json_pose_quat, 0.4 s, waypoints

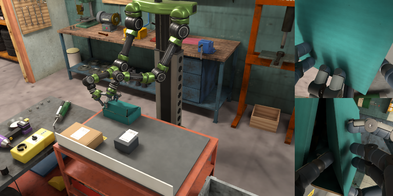R 598 -86 946, -21 92 -33, -38 24 89, 23, tips 0 -22 145, 12 17 145, -12 18 146. L 603 -66 944, -6 -25 -97, 100 6 -8, 86, tips 0 52 145, 12 -53 146, -12 -49 146. Base. Camera 1723 1177 1968, -67 -53 -52, -60 80 -4
{"right": {"position": [0.598, -0.086, 0.946], "rotation": [0.028, -0.221, 0.786, 0.576], "gripper": 0.023, "thumb": [0.000, -0.022, 0.145], "index": [0.012, 0.017, 0.145], "middle": [-0.012, 0.018, 0.146]}, "left": {"position": [0.603, -0.066, 0.944], "rotation": [0.064, 0.676, 0.725, -0.112], "gripper": 0.086, "thumb": [0.000, 0.052, 0.145], "index": [0.012, -0.053, 0.146], "middle": [-0.012, -0.049, 0.146]}, "base": [0.000, 0.000, 0.000]}

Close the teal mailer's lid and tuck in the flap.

{"right": {"position": [0.601, -0.125, 0.948], "rotation": [0.026, -0.221, 0.791, 0.570], "thumb": [0.000, -0.021, 0.145], "index": [0.012, 0.019, 0.147], "middle": [-0.012, 0.019, 0.146]}, "left": {"position": [0.603, -0.066, 0.941], "rotation": [0.063, 0.679, 0.723, -0.111], "gripper": 0.082, "thumb": [0.000, 0.050, 0.145], "index": [0.012, -0.049, 0.147], "middle": [-0.012, -0.050, 0.146]}}
